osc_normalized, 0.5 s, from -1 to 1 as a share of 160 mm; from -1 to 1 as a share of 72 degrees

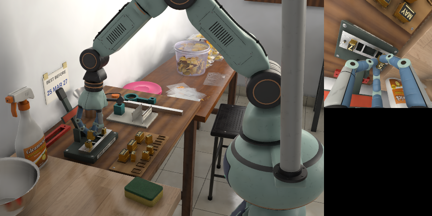R 525 35 82, 7 12 -99, 21 97 13, 11, tips 0 -9 142, 16 4 145, -15 4 145. Base. Camera 105 1131 764, 15 -88 -46, -99 -17 0

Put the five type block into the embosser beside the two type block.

[0.005, 0.001, -0.106, 0.017, -0.016, -0.001, 1.00, 0.000, 0.000, 0.000, 0.000, 0.000, 0.000, 0.000, 0.000, 0.000, 0.000, 0.000, 0.000]
